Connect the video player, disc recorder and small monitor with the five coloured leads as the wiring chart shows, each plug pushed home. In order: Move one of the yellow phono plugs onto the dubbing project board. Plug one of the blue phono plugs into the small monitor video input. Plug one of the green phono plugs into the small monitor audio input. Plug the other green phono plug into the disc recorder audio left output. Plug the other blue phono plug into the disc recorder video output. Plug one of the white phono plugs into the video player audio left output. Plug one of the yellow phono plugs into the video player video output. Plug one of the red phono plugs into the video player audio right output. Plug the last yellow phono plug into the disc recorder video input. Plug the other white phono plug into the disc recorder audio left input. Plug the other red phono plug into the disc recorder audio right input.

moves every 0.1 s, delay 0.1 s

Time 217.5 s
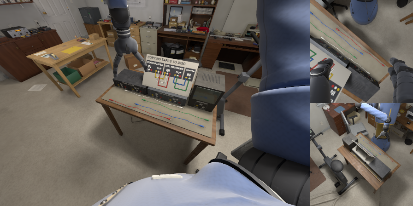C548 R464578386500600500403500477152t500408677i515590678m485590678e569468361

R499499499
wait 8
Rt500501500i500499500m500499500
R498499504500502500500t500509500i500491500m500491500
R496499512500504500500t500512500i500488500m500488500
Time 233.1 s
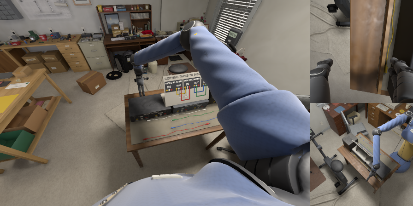C548 R462674454497599515522515404152t500408676i515591678m485591678e544535386

hold
hold
R499503499
R500508498
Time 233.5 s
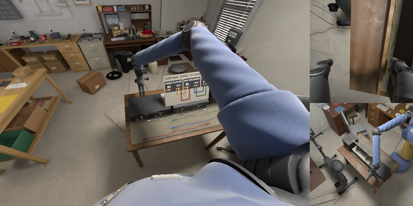C548 R463675454496599515522516404152t500408676i515591678m485591678e545535386

R500513497e498518501
R500516497e502526502
R500516497e499525501
R499513498e495518500
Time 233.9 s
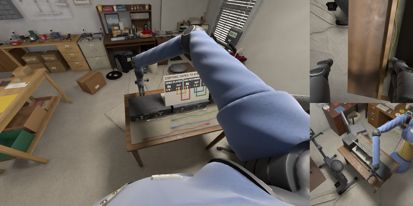C548 R463681454496599515522515404152t500408676i515591678m485591678e545541386

R497510497
R494502498
R489503494
R484499495
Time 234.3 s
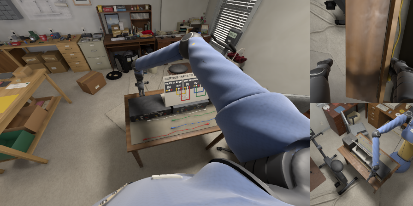C548 R462686453496599515522516404152t500408676i515591678m485591678e544546386

R481499495
R480499495
R480498495
R480498494
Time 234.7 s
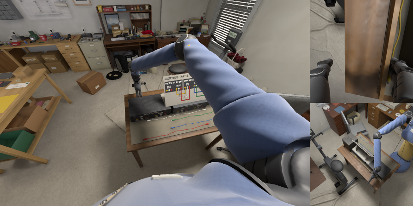C548 R454686451496599515522515404152t500408676i515591678m485591678e538547386

R480499494
R481499495
R480499494
R481499494
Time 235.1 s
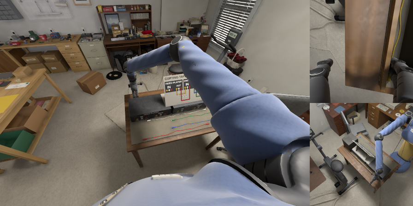C548 R446686449496599515522515404152t500408676i515591678m485591678e531549385

R486498496m500499501
R490498497
R495499498
hold
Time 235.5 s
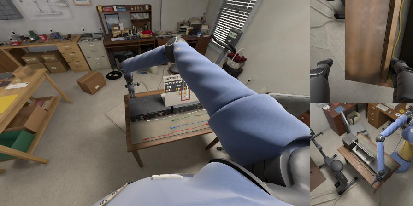C548 R440686448496599515522515404152t500408676i515591678m485591678e526550384

hold
hold
hold
Rm500499500
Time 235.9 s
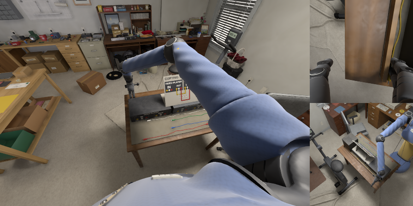C548 R439686448496599515522515404152t500408676i515591678m485591678e526550384

hold
hold
R496499498
R493499497
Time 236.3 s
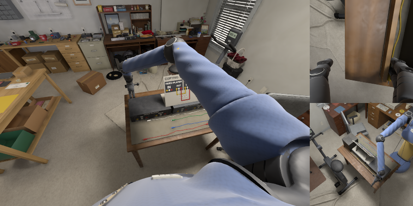C548 R439686448496599515522515404152t500408676i515591678m485590678e526550384

R489499496
R486499496
R486499496
R488499496
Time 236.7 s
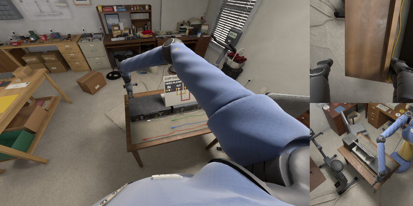C548 R435686447496599515522515404152t500408676i515591678m485590678e522551383

R489499496
R490500496
R492499497e488503497
R495497498
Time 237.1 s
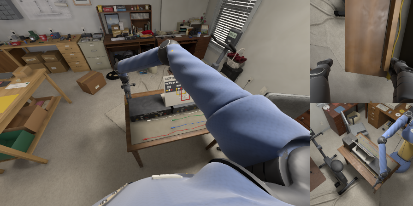C548 R430686446496599515522515404152t500408676i515591678m485590678e518552382

R497493499
R499489499m500501500
R498484498
R496482497
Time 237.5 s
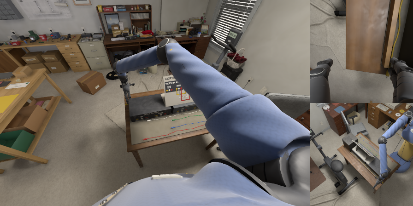C548 R429684445496599515522516404152t500408676i515591678m485590678e517550382

R495485498500500499500m500499500
R495488499m500499500
R497493499
hold
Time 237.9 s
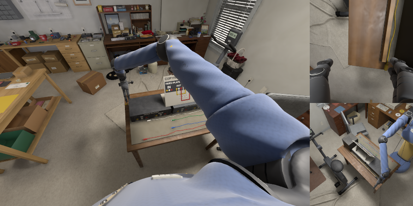C548 R427678445497599515522516404152t500408676i515591678m485590678e516546382

hold
R498499498t500509500i500491500m500492500
R495498497500500499500t500513500i500488500m500488500
R492498495500500498500t500512500i500488500m500489500
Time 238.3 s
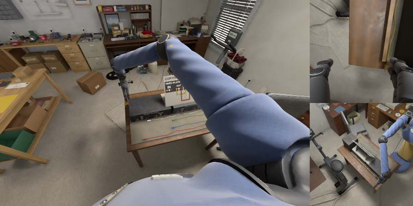C548 R427677445497599515522515404152t500410677i515588678m485588679e516546381

R490498494499500497500t500509500i500489500m500490500
R490498494499500497500t500507500i500489500m500489500
R489497495500500497500t500506500i500489500m500490500
R491498495500500497500t500506500i500489500m500490500
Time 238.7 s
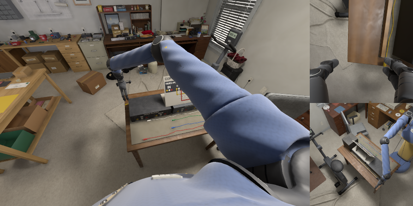C548 R423677443500599514523513404124t500425677i515572678m485572679e509546379

R493499493499500497500t500507500i500489500m500489500
R497500493t500507500i500488500m500489500
R499500494t500508500i500488500m500489500
R501500494499500500500t500508500i500488499m500489500
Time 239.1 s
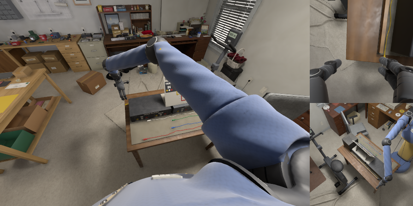C548 R421677441504599513523512403103t500433677i515558678m485559679e503547377

R501500494t500509500i500488494m500489497
R501501494t500509500i500488488m500489491
R501501494499500499500t500509500i500488484m500488485
R501501493t500509498i500489488m500488485
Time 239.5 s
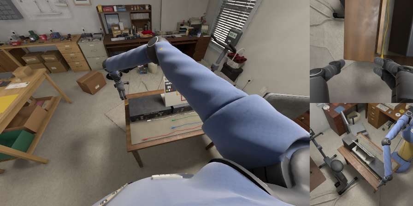C548 R421678439504599512523511403076t500444677i515541672m485544675e504547378

R500500493499500500500t500511491i500490494m500489491
R501500494499500500500t500512486i500491498m500490496
R502501494t500512485i500494500m500494499
R501501494499500500500t500511490i500495500m500494500
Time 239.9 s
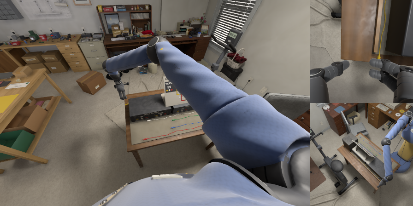C548 R422679436504599510523509403048t500458669i515528660m485530661e505547378

R501501494t500508495i500496500m500495500
R501501494499500499500t500506499m500495500
R501501493t500505500
R501500493499500500500t500507500
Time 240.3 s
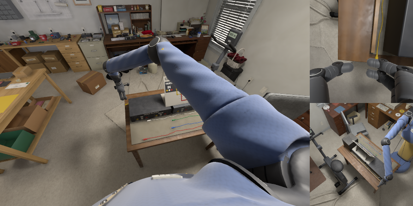C548 R422680434505599509523508403030t500470658i515522660m485523660e506548378

R501500494t500504499i500498499m500499499
R501500494499500500500t500502500i500499500m500500499
R500501494499500499500t500501499i500498499m500498499
R500501494t500504499i500496499m500496499
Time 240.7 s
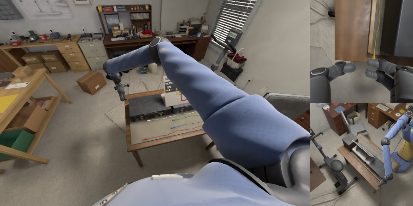C548 R423680432505600508523506403023t500476658i515521660m485521659e507548379

R500501493499500500500t500501500i500499500m500500501
R501500494t500500501i500502501m500502501
R501501494499500500500
R501501493
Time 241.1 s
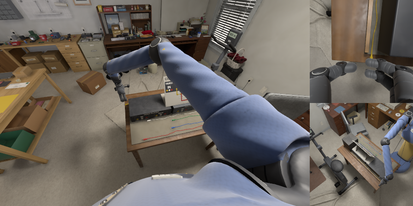C548 R423681430505600506523505403020t500477658i515519660m485520660e508548379

R501501493499501499500
R500500494
R500500494499500500500e496502499
R501500494
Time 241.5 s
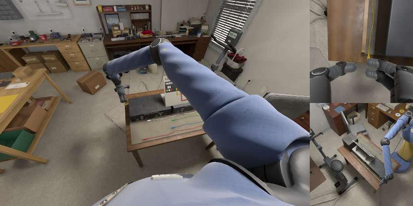C548 R424682427506600505523504403022t500477658i515521660m485521660e508549379

R501500494499500500500
R501502493
R501501494499500499500
R501500494
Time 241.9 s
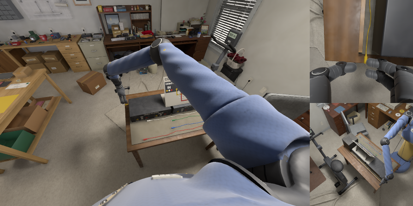C548 R424684425506600504523502403022t500477658i515521660m485521660e508549379

R500500494499500500500
R500500494499500500500
R501501495
R501500496
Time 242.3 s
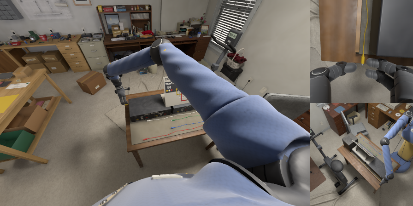C548 R425685423506600502523501403022t500477658i515521660m485521660e509550379

R500499497
hold
R500499498
hold
hold
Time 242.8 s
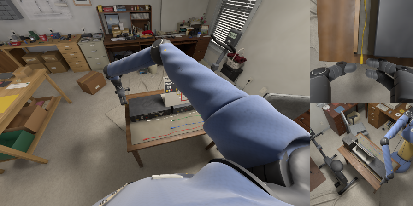C548 R425685422506600502523500403022t500477658i515521660m485521660e509550379

R499503499
R499508499
R500514498499500499500
R500518499
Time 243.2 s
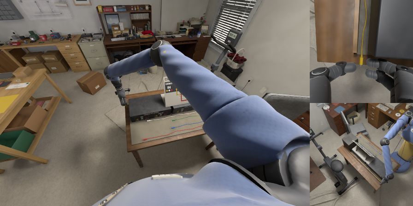C548 R425688422507600502523500403022t500477658i515521660m485521660e509551379

R499517498
R499512499
R500509499
R500509498
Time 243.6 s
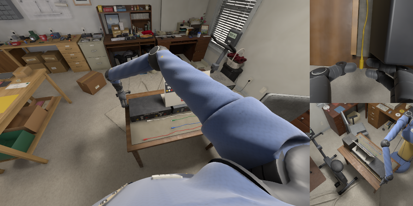C548 R425695422507600501523499403022t500477658i515521660m485521660e506557378

R500506499
R500503499
R500501499
hold
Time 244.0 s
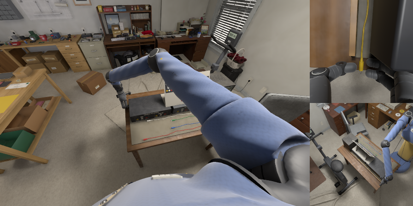C548 R425698422507600501523499403022t500477658i515521660m485521660e505559378

hold
R500501499
R500502499
hold
hold
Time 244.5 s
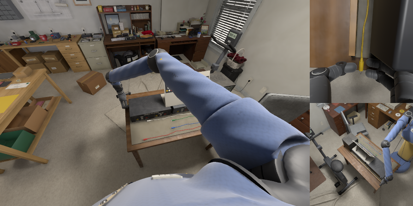C548 R425698422507600501523499403022t500477658i515521659m485521660e505560377

hold
R501498499t500505500i500497501m500496500
R501497499i500496501m500495500
R501497500t500505500i500496500m500495500
Rt500503500i500495500m500495500
Rt500503500i500495500m500495500
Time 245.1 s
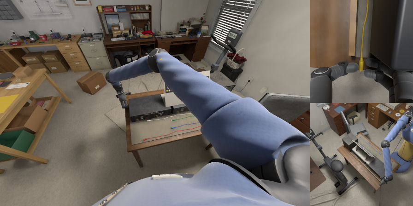C548 R425698422507600501523499403014t500482658i515519660m485517660e505560378

Rt500503500i500495500m500495500
Rt500503500i500495500m500495500
Rt500499500i500495500m500499500
Rt500500499i500499499
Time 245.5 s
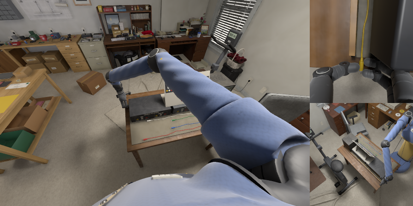C548 R425698422507600501523499403006t500485659i515515660m485512660e505559378

Rt500502498i500498498m500498498
Rt500503498
Rt500503499
Rt500504499i500497499m500497499
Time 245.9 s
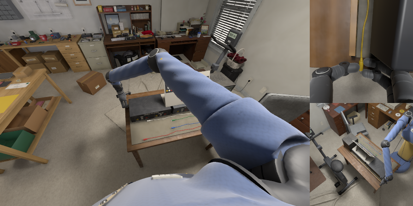C548 R425698422507600501523499403006t500484658i515514660m485512660e505559378

R500497499t500509496i500493497m500493497
R500494499t500513492i500489494m500488493
R500490499
R500485499t500510494i500492496m500489494
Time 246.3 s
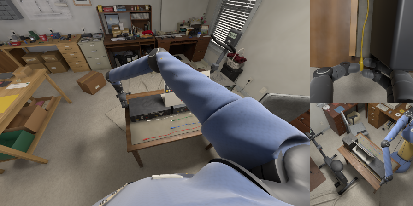C548 R425697422507600501523499403004t500486658i515513659m485512660e506559378

R500476499t500509495
R499467499
R499455499
R499445498e505465502
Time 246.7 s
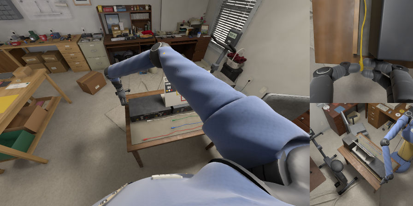C548 R425687422507600501523500403003t500486657i515512659m485512660e508552379

R499436500t500510495i500491496m500488494e505459500
R499435499t500512494m500487493e503461498
R499459499t500513492i500489494m500486491
R499487499t500514492m500485491
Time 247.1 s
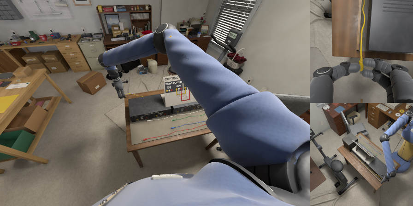C548 R425661422506600502523500403003t500486658i515512660m485512661e513534380

hold
Rt500511494i500491495m500487492
Rt500509495i500492496m500489493
hold
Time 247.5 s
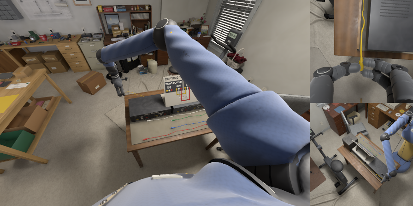C548 R425658422507600501523499403003t500487658i515512660m485512661e513532379

hold
R500468497
R500437497501501500500
R500426498t500511494i500491495m500487492
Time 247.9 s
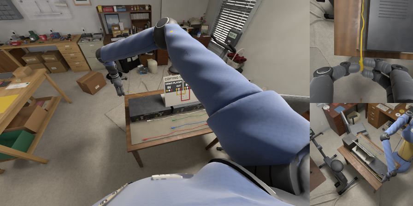C548 R425653422507600501523499403003t500486658i515512660m485512661e514528379

R500428498500500500500t500512493i500490495m500486491
R499429498t500513492i500489494m500485490e498460489
R498429499e495460486
R498433499e491457482
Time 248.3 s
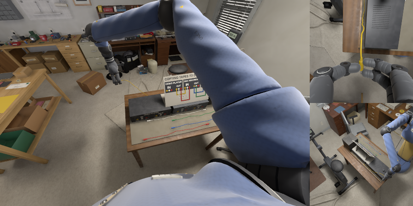C548 R425621422506600502522501403003t500487658i515512660m485512661e518509376

R499439499e488453477
R499446499e486455475
R499455498t500511494i500491495m500486491e485461475
R500464499t500509495i500493496m500488492e486468477
